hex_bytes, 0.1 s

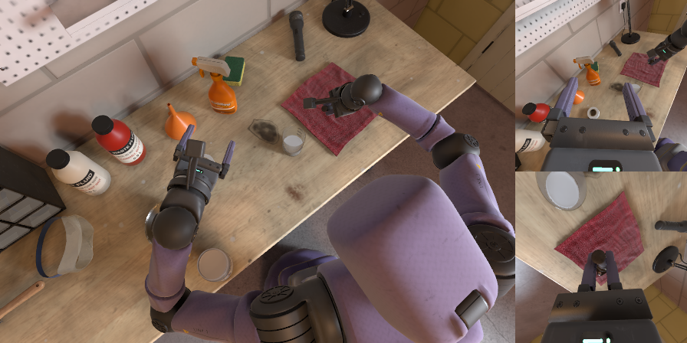R 166 729 446, -25 91 32, -25 -38 89, 14. L -105 505 246, 20 27 94, 91 31 -28, 68. Camera 895, -4 94 34, 100 4 0

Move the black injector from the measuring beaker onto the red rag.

7997EB85F80877374FFFF7728299067B27B47DB000
